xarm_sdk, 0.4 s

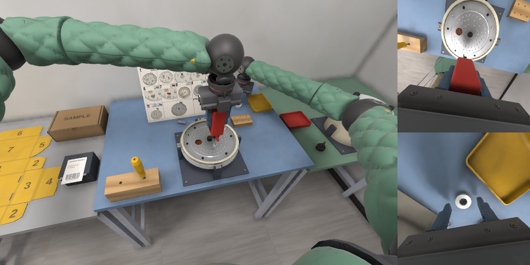R 909 -378 40, 0 0 -100, -52 -86 0, 60. L 533 -140 286, 0 0 -100, 5 -100 0, 42. Base. Head -10 48. Camera 145 -16 685, 66 -11 -75, -17 -99 0
right.set_servo_cartesian([909.5, -377.5, 40.0, 179.9, 0.1, -31.1])
right.set_gripper_position(464)
left.set_servo_cartesian([532.7, -139.7, 286.2, -179.8, -0.1, 2.7])
left.set_gripper_position(323)
base.move(0.0, 0.0, 0.0)
head.move(-9.7, 47.6)

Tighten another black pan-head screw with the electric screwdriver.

right.set_servo_cartesian([910.0, -378.3, 38.1, 179.9, 0.2, -31.1])
left.set_servo_cartesian([534.1, -194.1, 266.2, -179.9, -0.1, 2.8])
left.set_gripper_position(245)
base.move(-0.2, 0.0, 0.0)
